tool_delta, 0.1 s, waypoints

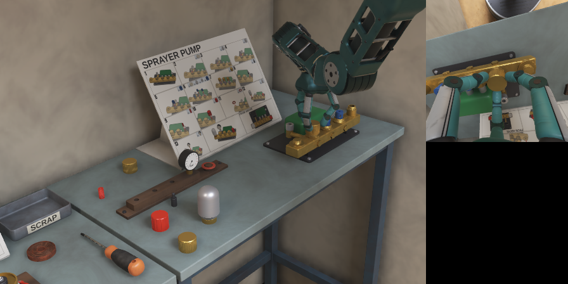R 245 617 1380, 0 100 0, -100 0 -5, 35, tips 0 -27 152, 22 13 152, -22 13 152. Base. Camera 707, -1 44 90, 100 3 0

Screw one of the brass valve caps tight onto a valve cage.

R501500500499500405503t500498500i501501500m498501500 B499500500
